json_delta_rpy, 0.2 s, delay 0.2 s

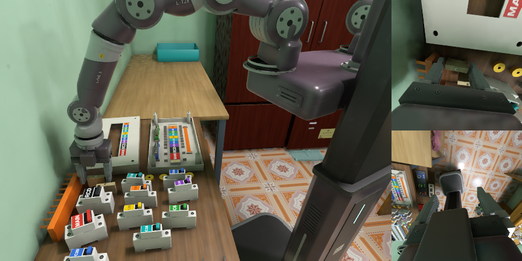R 387 -144 371, 0 0 -100, 0 -100 0, 94. L 199 649 34, 2 7 -100, -35 -93 -7, 59. Base. Camera -372 630 502, 75 -40 -52, -46 -89 2

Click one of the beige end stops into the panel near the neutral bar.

{"left": {"position": {"x": -0.4, "y": -0.1, "z": -0.7}, "rotation": {"roll": -0.1, "pitch": 0.1, "yaw": 0.0}, "grip": 0.42}}
